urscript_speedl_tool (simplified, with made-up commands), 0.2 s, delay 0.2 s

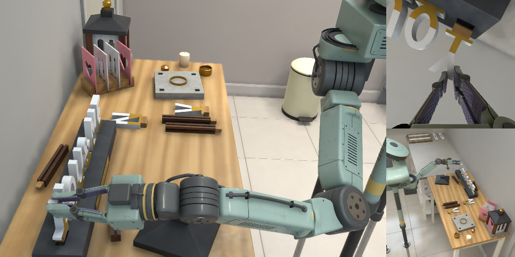R -198 537 539, -99 16 6, 1 42 -91, 12. Base. Camera 1489, 4 55 83, 100 -7 0

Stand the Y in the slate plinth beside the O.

speedl(in_tool([0.022, 0.010, 0.004, -0.01, 0.02, 0.00]), a=5)
rq_move(255)
set_base([0.000, 0.000, 0.00])
